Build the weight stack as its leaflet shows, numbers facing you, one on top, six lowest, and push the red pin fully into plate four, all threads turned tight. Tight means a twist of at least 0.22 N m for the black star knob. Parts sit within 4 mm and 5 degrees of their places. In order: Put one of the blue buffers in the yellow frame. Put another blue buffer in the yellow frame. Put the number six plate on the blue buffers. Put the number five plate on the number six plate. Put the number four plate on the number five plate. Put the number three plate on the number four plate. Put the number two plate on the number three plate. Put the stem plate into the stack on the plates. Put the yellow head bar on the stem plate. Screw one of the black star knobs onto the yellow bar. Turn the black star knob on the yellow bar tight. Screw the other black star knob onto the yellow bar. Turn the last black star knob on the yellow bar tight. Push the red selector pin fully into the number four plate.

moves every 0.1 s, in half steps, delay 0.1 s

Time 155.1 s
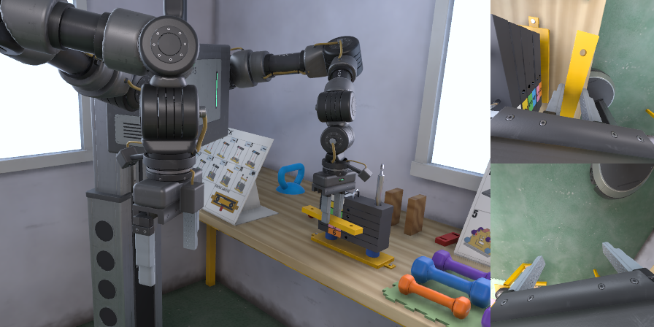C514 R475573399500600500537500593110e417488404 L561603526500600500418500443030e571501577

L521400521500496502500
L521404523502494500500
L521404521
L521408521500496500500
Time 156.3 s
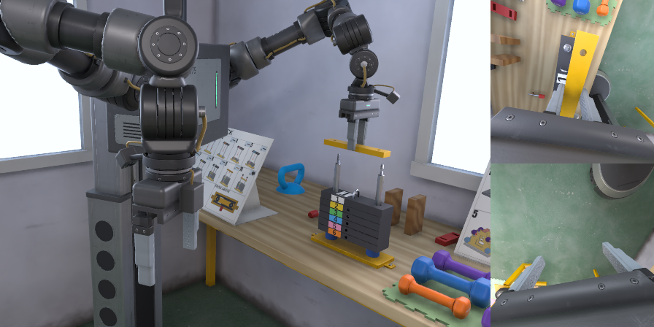C514 R475573399500600500537500593110e417488404 L577560541500600500423500436030e567472600

L517520517500498500500
L511520511
L506516508
L502514504
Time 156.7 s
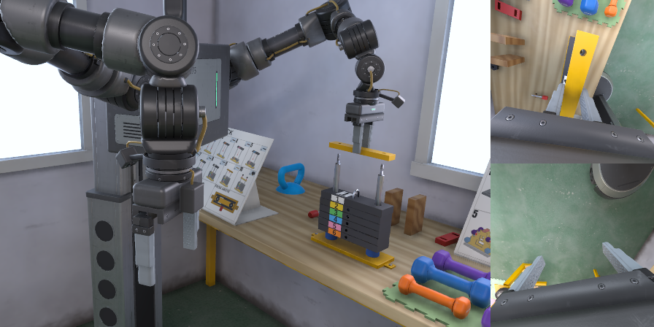C514 R475573399500600500537500593110e417488404 L581563545500600500424500435030e569475602

L500508500
L498504500
hold
hold
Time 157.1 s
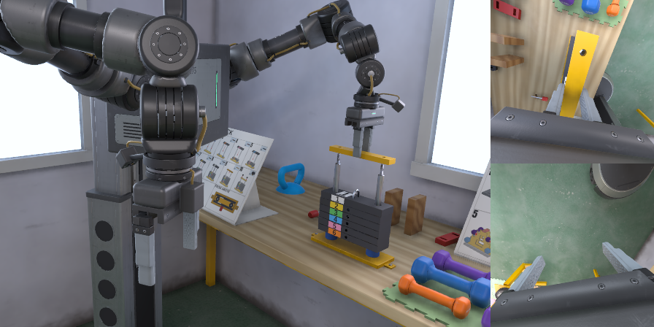C514 R475573399500600500537500593110e417488404 L581565545500600500424500435030e569476603

L500498500
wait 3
L498500500
L496504500
L496506498500502502500
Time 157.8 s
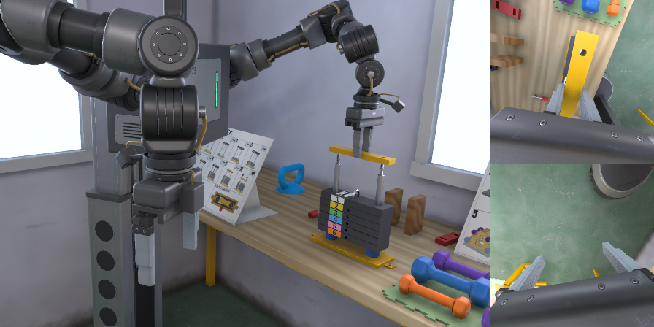C514 R475573399500600500537500593110e417488404 L581566545500600500424500435030e569476602

L498508500
L500510500500500500500
L500510500
L498510500
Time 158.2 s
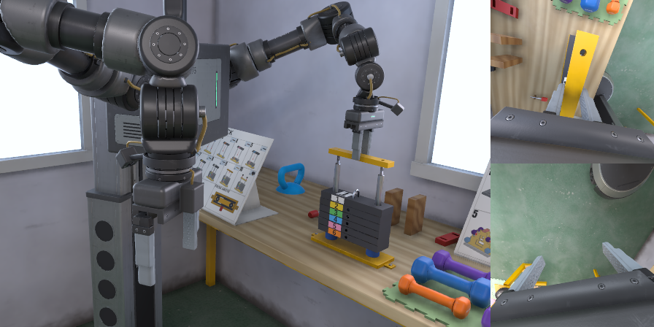C514 R475573399500600500537500593110e417488404 L581568545499600501423500436030e570478602

L498510500
L500510502
L500510500
L500510500
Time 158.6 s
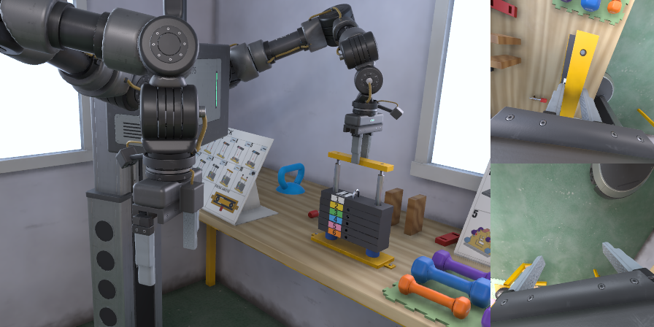C514 R475573399500600500537500593110e417488404 L581570545499600501424500436030e571479602

L500510500
L500510502
L500510502
L500510502
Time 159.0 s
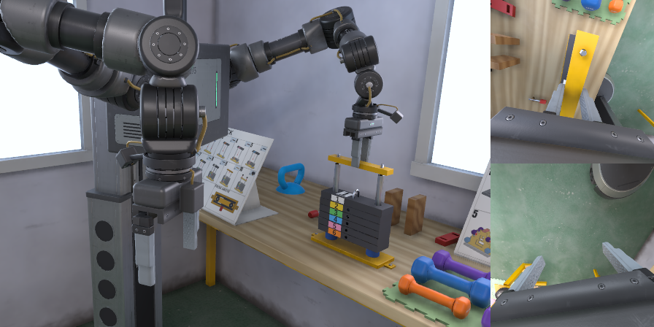C514 R475573399500600500537500593110e417488404 L581572545499600500424500436030e571481602

L500506500
hold
hold
L500500500
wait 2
